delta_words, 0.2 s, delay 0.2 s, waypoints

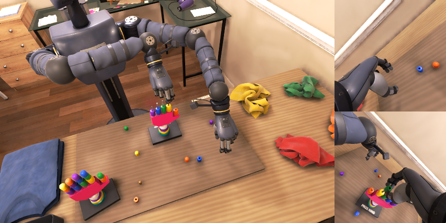R -55 556 529, 0 100 -5, 38 -5 -92, 11, tips 15 33 124, 24 60 125, 6 59 125, -10 43 56, -22 42 51. L 148 702 386, 1 100 -5, -20 5 98, 49, tips 15 -15 124, 24 -79 126, 6 -79 125, -10 -41 65, -22 -40 59. Base. Camera 811, -8 77 63, 99 10 0

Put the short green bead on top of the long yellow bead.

R left 1 down 26 near 1 close 11t502513495i499491497m500494498r500500500l501499500 L right 0 ccw 1 close 1t500500501i500501500m500500500r500500500l500500500
